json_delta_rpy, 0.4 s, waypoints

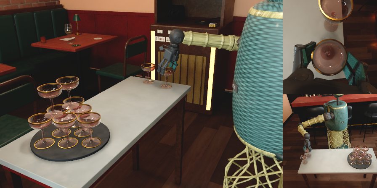R 422 -714 109, 24 -24 -94, -70 -71 0, 88. Base. Camera 464 916 621, 7 -92 -38, -100 -6 -2

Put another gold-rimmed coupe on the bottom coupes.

{"arm": {"position": {"x": 9.2, "y": 17.3, "z": 25.2}, "rotation": {"roll": -0.1, "pitch": -0.2, "yaw": 0.6}, "grip": 0.75}, "base": {"forward": -0.1, "left": 0.0, "turn_left": 0.0}}
